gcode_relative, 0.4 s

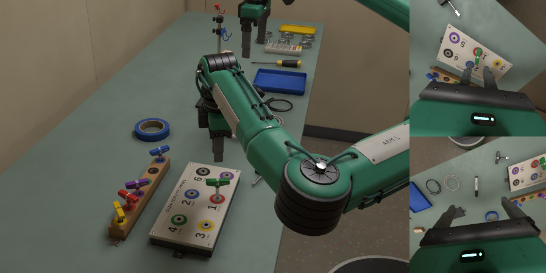R 578 25 326, 0 0 -100, 0 100 0, 110. L 545 340 175, 0 0 -100, -50 87 0, 27. Camera 207 1140 760, 36 -77 -53, -91 -42 0

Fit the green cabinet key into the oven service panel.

M2
